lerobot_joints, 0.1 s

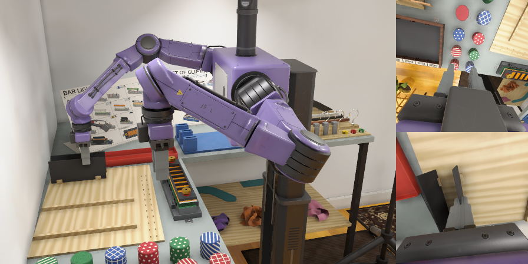R joints 107 13 37 68 -32 -65 47, 603 -157 910, 0 0 -100, -6 100 0, 2. L joints 145 101 59 124 -20 -152 97, 350 420 1132, 0 0 -100, 10 -99 0, 32. Torso joints 817. Base. Camera 378 1251 1540, -13 -93 -36, -99 14 -1
{"right_j1.pos": 106.7, "right_j2.pos": 13.2, "right_j3.pos": 36.9, "right_j4.pos": 67.6, "right_j5.pos": -31.9, "right_j6.pos": -65.3, "right_j7.pos": 47.5, "right_grip.pos": 2, "left_j1.pos": 145.5, "left_j2.pos": 100.6, "left_j3.pos": 58.6, "left_j4.pos": 124.1, "left_j5.pos": -20.5, "left_j6.pos": -151.7, "left_j7.pos": 96.9, "left_grip.pos": 34, "t1.pos": 816.9, "forward.pos": 0.0, "left.pos": 0.0, "turn_left.pos": 0.0}

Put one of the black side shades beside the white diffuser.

{"right_j1.pos": 111.0, "right_j2.pos": 15.1, "right_j3.pos": 38.2, "right_j4.pos": 72.3, "right_j5.pos": -32.3, "right_j6.pos": -67.4, "right_j7.pos": 48.4, "right_grip.pos": 0, "left_j1.pos": 145.4, "left_j2.pos": 100.7, "left_j3.pos": 58.8, "left_j4.pos": 124.2, "left_j5.pos": -20.2, "left_j6.pos": -151.9, "left_j7.pos": 97.1, "left_grip.pos": 34, "t1.pos": 816.7, "forward.pos": 0.0, "left.pos": 0.0, "turn_left.pos": 0.0}
